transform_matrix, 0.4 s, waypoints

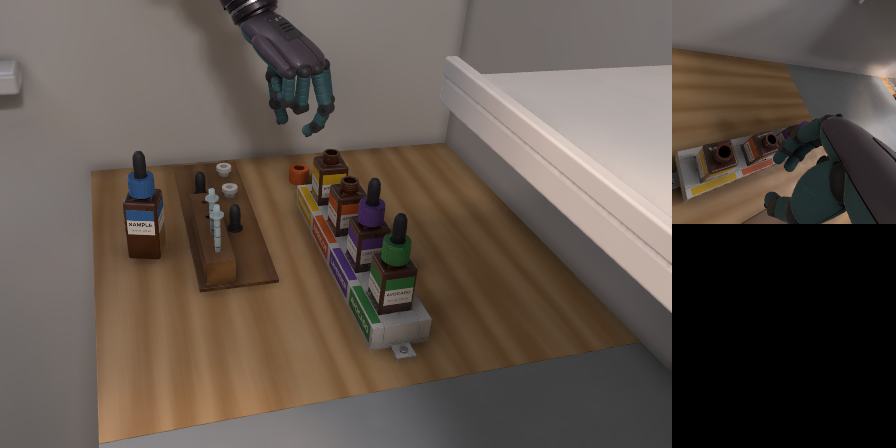R 577 -214 171, 0 0 -100, 7 -100 0, 30, tips 15 25 124, 24 69 126, 6 69 125, -10 40 66, -21 39 60. Base. Camera -84 -709 534, 71 46 -53, 57 -82 7
matrix: 0.998 0.065 -0.001 0.577 0.065 -0.998 -0.004 -0.214 -0.001 0.004 -1.000 0.171; gripper: 0.030; thumb: 0.015 0.025 0.124; index: 0.024 0.069 0.126; middle: 0.006 0.069 0.125; ring: -0.010 0.040 0.066; little: -0.021 0.039 0.060
base: 0.000 0.000 0.000

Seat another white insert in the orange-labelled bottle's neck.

matrix: 0.846 0.533 0.003 0.592 0.533 -0.846 0.000 -0.156 0.003 0.002 -1.000 0.155; thumb: 0.015 0.025 0.125; index: 0.023 0.070 0.125; middle: 0.006 0.069 0.126; little: -0.021 0.040 0.059
